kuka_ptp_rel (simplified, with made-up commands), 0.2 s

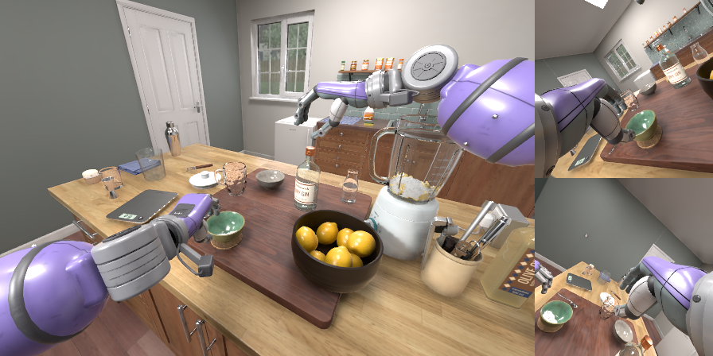R joints 118 40 -71 76 114 -46 -24, 634 -72 377, 33 46 -83, 47 68 56, 34, tips 15 22 125, 21 71 125, 4 71 125, -12 72 122. L joints 73 54 -57 133 8 -73 68, 535 146 175, 57 -4 -82, -82 6 -57, 44, tips 15 -18 124, 21 -76 125, 4 -77 125, -12 -77 122. Torso joints 469. Head 2 26. Camera 160 3 479, 90 3 -44, 4 -100 0

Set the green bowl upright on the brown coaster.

R: GRIP(34.0)
L: PTP_REL {A1 0.84, A2 0.34, A3 0.78, A4 1.65, A5 1.80, A6 -1.87, A7 -0.50}
L: GRIP(50.1)
L: SET_thumb({thumb_x 0.0, thumb_y 2.0, thumb_z 0.0})
L: SET_index({index_x 0.0, index_y -1.8, index_z 0.0})
L: SET_middle({middle_x 0.0, middle_y -1.8, middle_z 0.0})
L: SET_ring({ring_x 0.0, ring_y -2.0, ring_z 0.0})
